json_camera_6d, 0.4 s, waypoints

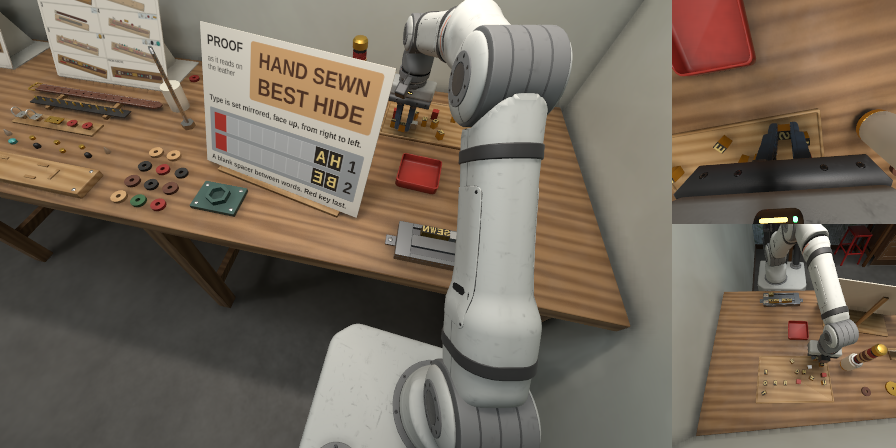R 181 -269 791, 0 56 83, -93 -31 21, 17. Base. Camera 541, 0 -56 -83
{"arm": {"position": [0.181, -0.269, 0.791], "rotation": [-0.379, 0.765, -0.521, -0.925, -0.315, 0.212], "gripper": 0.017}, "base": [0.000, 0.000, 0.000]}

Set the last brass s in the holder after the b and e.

{"arm": {"position": [0.184, -0.275, 0.747], "rotation": [-0.439, 0.743, -0.505, -0.899, -0.364, 0.245], "gripper": 0.010}, "base": [0.000, 0.000, 0.000]}
